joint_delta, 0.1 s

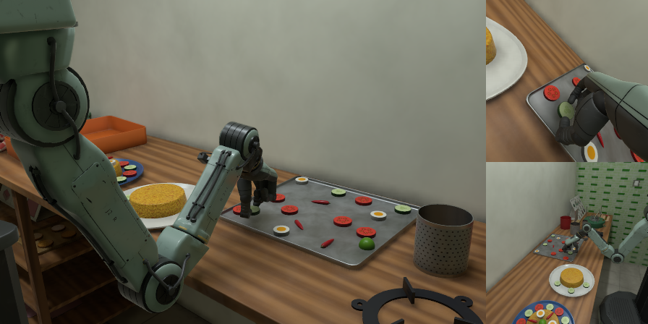R joints 11 18 117 11 -99 -11, 622 -48 27, 0 3 -100, 100 9 0, 20, tips 22 28 129, 23 82 131, 8 53 84, -13 49 75. Torso joints 523. Base. Camera -354 -586 547, 82 47 -33, 49 -87 -4

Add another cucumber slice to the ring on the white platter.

R445472561443478613498t500501499i500498499m500500500r500500500 B500500500
